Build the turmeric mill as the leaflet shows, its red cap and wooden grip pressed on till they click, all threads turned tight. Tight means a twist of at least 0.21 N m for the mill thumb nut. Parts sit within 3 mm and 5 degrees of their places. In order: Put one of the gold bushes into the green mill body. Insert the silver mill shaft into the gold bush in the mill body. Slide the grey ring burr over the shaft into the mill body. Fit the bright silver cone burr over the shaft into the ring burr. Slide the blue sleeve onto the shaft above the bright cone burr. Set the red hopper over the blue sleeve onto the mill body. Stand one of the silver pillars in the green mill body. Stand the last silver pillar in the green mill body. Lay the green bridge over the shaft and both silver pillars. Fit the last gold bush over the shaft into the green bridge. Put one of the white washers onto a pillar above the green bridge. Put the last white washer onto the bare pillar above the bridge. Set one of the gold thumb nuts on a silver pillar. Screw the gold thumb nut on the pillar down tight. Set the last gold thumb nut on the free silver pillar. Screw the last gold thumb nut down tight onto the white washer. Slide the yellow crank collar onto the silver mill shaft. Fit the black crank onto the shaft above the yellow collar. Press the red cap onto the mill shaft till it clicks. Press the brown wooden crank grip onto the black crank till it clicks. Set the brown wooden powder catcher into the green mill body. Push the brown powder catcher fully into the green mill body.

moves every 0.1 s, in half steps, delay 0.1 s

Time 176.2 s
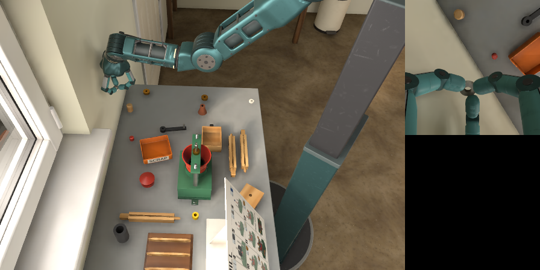C550 R426701470492600501549504413015t500481636i509505636m484509637e505641446

Ri497499498m504499498
Ri497499498m504499498
Ri497499498m504499498
R512492488500496500500i497499498m504499498
R529484471498492499500i497499498m504499498
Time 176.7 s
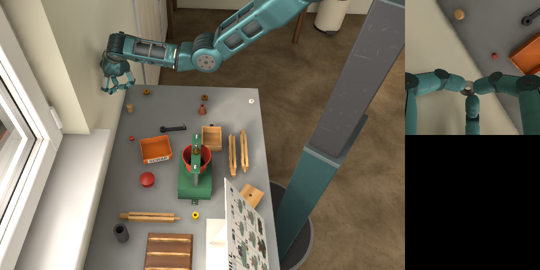C550 R426701470492600501549504413015t500481636i509505636m484509637e506642446

R547484451498486499500i497499498m504499498
R561490435500482500500i497499498m505499497
R570496424501478498500i496499498m505499497
R574496422501476498500t500503498i496499497m506499496
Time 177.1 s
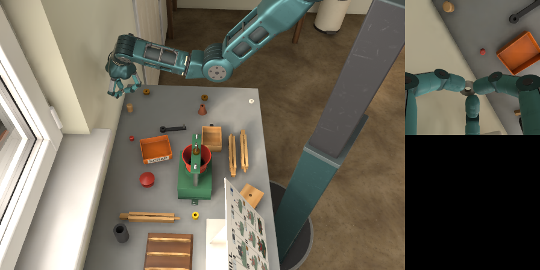C550 R434698461492600499556504417015t500481636i509505636m484509637e514649442

R574496422498476499500i496499497m506499497
R576496421498476499500i496499497m506499497
R575496423499476497500i496499497m506499497
R574496422501476498500i496499497m506499497
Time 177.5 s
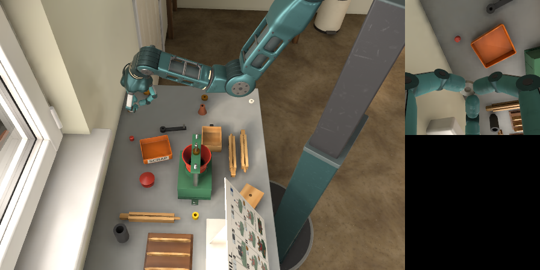C550 R452697442492600498571504429015t500481636i509505636m484509636e534659436

R574496420498476499500i496499497m506499497
R574496420498476499500i496499498m506499497
R574496420498476499500i496499498m506499497
R574496422500476500500i496499498m506499497
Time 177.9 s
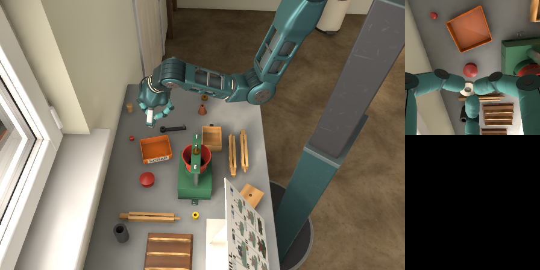C550 R467697426493600497582504443015t500481636i509505636m484509636e547663434

R574496422498476499500i495499497m506499497
R574498420498476499500i495499497m506499497
R574498420498476499500i495499497m506499497
R574496422498476499500i496499498m506499497
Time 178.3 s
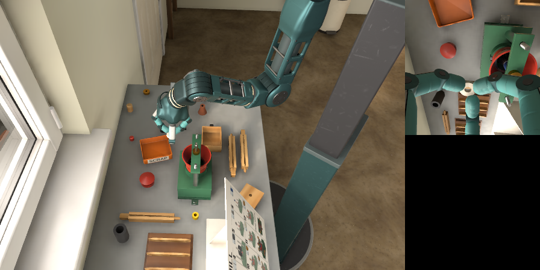C550 R483696410493600496590505457015t500481636i509505636m484509636e557664435

R568502428499478497500i496499498m506499497
R560512437499482497500i495499497m506499497
R540520457498486499500t500503499i496499498m505499498
R519528478t500502499i497499498m504499498
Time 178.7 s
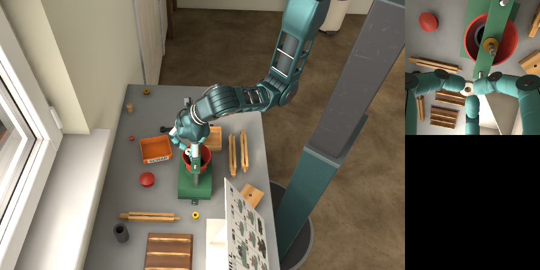C550 R496697396494600495596504471015t500481636i509505636m484509636e561664437

R505524494i497499498m504499498
R501514498i497499498m504499498
R501506498i497499498m504499498
Ri497499498m504499498
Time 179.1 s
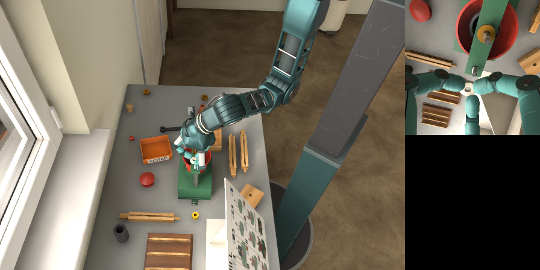C550 R498701394494600494596504473015t500481636i509505636m484509637e561664438

R500500500i497499498m504499498
Ri497499498m504499498
Ri497499498m504499498
R503508503502500496500i497499498m504499498
R506518505503500493500i497499498m504499498
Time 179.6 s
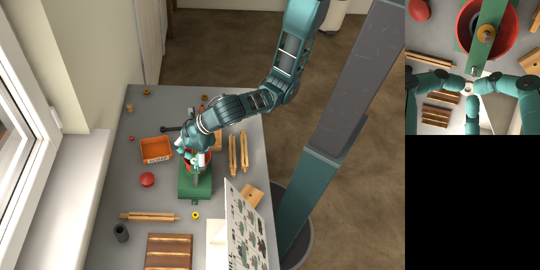C550 R498701394494600494596504473015t500481636i509505636m484509637e561664438

R506524505503500493500i497499498m504499498
R504522502i497499498m504499498
R502516501501500498500i497499498m504499498
Ri497499498m504499498
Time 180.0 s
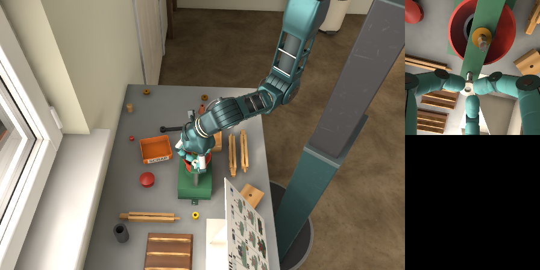C550 R499706395499600496596500473015t500481636i509505636m484509637e562664438

Ri497499498m504499498
Ri497499498m504499498
Ri497499498m504499498
R499500502i497499498m504499498
R499502502501500498500i497499498m504499498
R499504502i497499498m504499498
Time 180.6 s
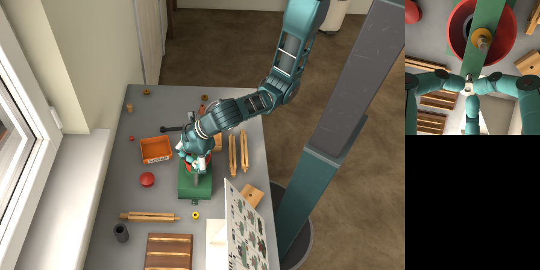C550 R499706395499600496596500473015t500481636i509505636m484509637e561664438

R500508500i497499498m504499498
R500510500i497499498m504499498
R500512500i498500499m505499498
R500516500i496499498m505499497
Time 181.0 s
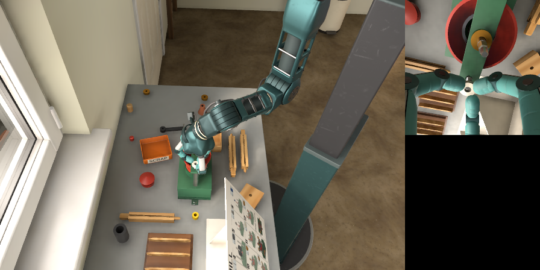C550 R499708395500600497596499473015t500481636i509505636m484509637e561664438

R500520500i496499498m505499498
R500516500i497499498m504499498
Ri497499498m504499498
Ri497499498m504499498
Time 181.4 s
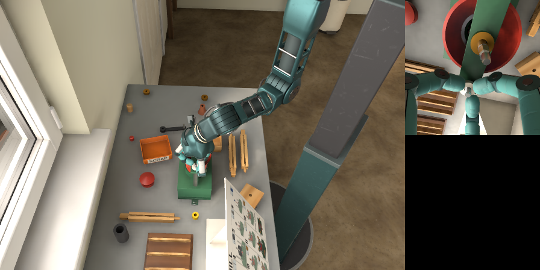C550 R499711395500600497596499473015t500481636i509505636m484509637e562664438

Ri497499498m504499498
Ri497499498m504500498
R500502500t500501499i499500499m502500499
Rt500499500i501500500m499500500
R500502500
Rt500498500i502501500m498501500
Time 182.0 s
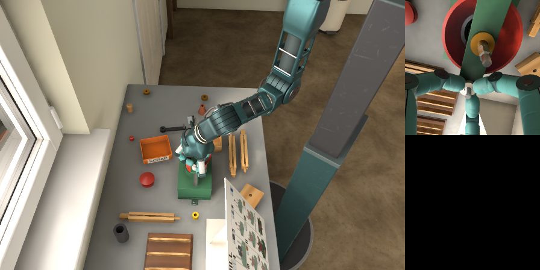C550 R499711395500600497596499473016t500480636i509505636m484509637e562664438

Rt500495500i508504500m495503500
Rt500493500i512507500m494504500
Rt500496500m496502500
Rt500499500
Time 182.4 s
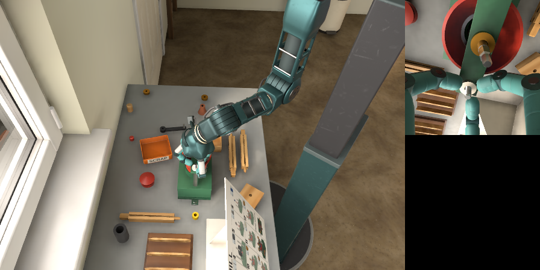C550 R499712395500600497596499473030t500474636i517510636m479512637e562664438

Rt500502500i502501500m501500500
R500484500t500499500i502501500m499501500
R499460502t500499500
R494438517500506500500
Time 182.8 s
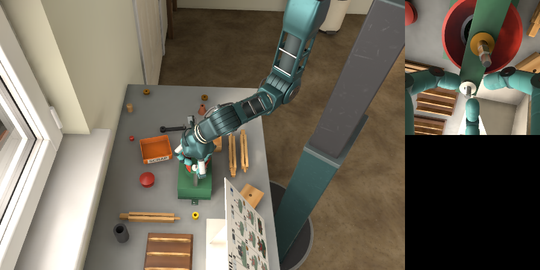C550 R499709395500600497596499473034t500474636i522512636m478513637e562664438

R487428538500514500500
R481440566501524498500
R477464588501532498500
R478492600501536498500
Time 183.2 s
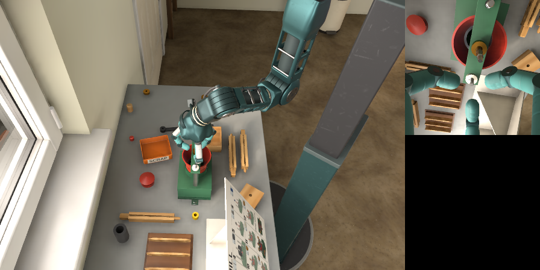C550 R496697405500600496592499461036t500474636i522513636m477513637e561664438

R479512603501538498500
R484526601503538499500
R490532599503540499500
R495532597503540499500
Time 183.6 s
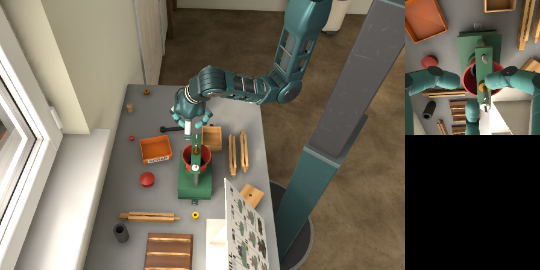C550 R492699425500600497579498438036t500474636i522513636m477513637e564664440

R498532594502538501500
R506532593503538499500
R510530588503540499500
R513528585503540499500
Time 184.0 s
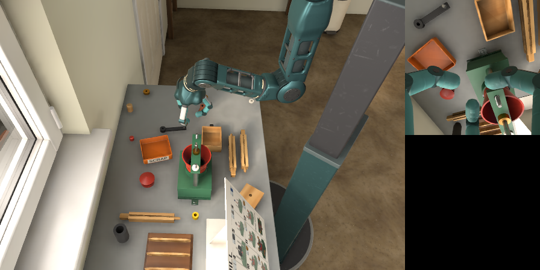C550 R493706445500600497558497419036t500474636i522513636m477513637e566664439

R519530584503538499500
R524528582503538499500
R528528577502538501500
R534528575503538499500
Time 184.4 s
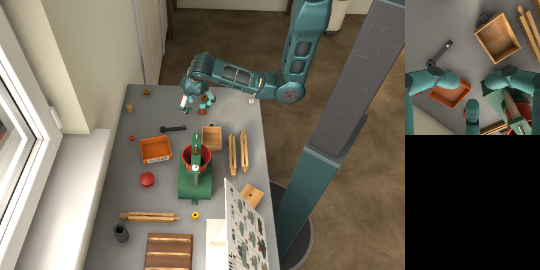C550 R496712462500600497534498406036t500474636i522513636m477513637e567664438

R539528573503540499500
R544528571503540499500
R550528569503538499500
R553528566503538499500
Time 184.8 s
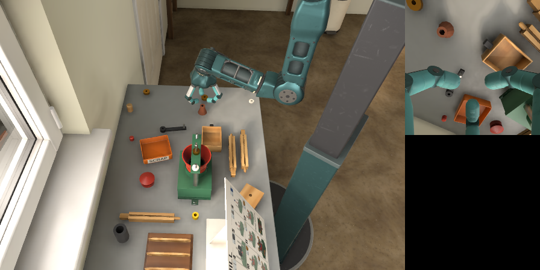C550 R505718477500600498506498400036t500474636i522513636m477513637e568664437

R557528564503538499500
R563528560503538499500
R568528558501538498500
R573530556501540498500
